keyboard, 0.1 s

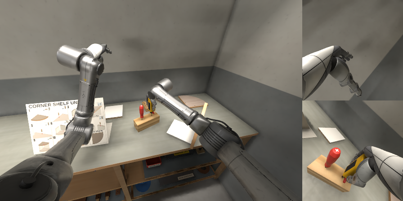R 0 453 607, 0 100 1, -54 -1 84, 35, tips 14 24 134, 23 75 135, 6 75 135, -11 73 131. L -263 138 631, -7 65 76, -21 73 -65, 104, tips 9 10 133, 25 -112 135, 7 -113 135, -11 -113 131. Base. Head 20 33. Camera 609, 0 55 84, 100 0 0

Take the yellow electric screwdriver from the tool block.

R> r15 s1 x15
